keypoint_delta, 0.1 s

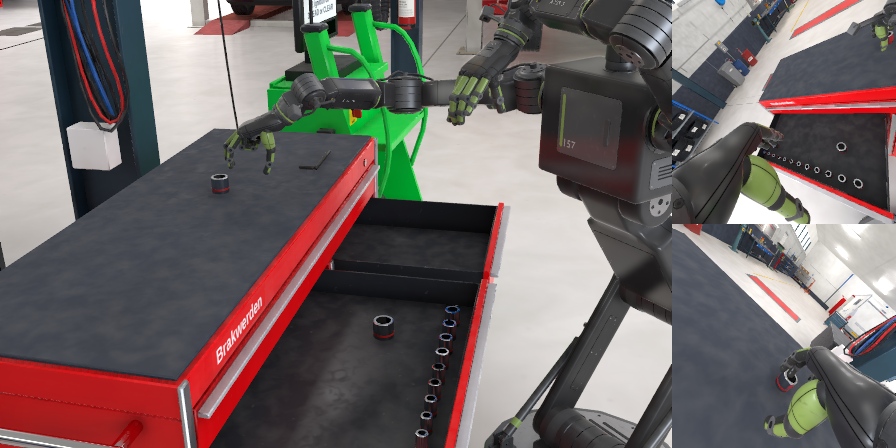R -219 561 1713, -22 98 1, -97 -22 4, 66, tips 15 6 124, 24 87 125, 6 87 125, -10 40 66, -21 39 60. L 260 386 1465, 0 100 0, 87 0 50, 96, tips 15 12 123, 21 -106 124, 4 -106 125, -13 -107 122, -28 -104 102. Camera 1606, -1 38 92, 100 3 0

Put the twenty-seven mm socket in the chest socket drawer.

R463503531497501497490494503t500500500i500500500m500500500r500500500l500501500 L500500500500500500500500500
